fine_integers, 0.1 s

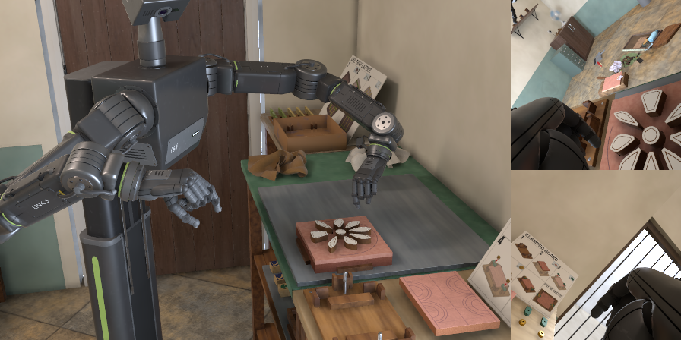R 390 -450 368, 54 20 -82, 77 28 57, 19, tips 12 17 104, 13 62 105, 5 36 62, -8 34 55, -18 33 50. L 543 140 145, 5 -11 -99, 34 94 -8, 20, tips 12 -17 105, 13 -62 105, 5 -37 62, -9 -34 55, -18 -33 50. Base. Camera 803 -1265 811, -34 86 -38, 93 35 -3
39046,-44992,36813,15476,22232,7030,1939,1242,1706,10421,1254,6189,10532,547,3620,6190,-826,3361,5531,-1820,3303,5008,54265,14003,14502,5304,30208,-1518,2020,1242,-1659,10462,1311,-6189,10531,544,-3688,6206,-855,-3379,5497,-1767,-3329,4957,0,0,0

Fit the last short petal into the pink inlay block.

39031,-45027,36802,15482,22228,7019,1924,1252,1688,10422,1245,6187,10532,545,3627,6206,-827,3361,5536,-1805,3311,5010,55251,19010,17043,-1905,31169,-2404,2019,1231,-1671,10462,1311,-6188,10529,544,-3706,6260,-860,-3381,5502,-1737,-3332,4958,0,-9,-5
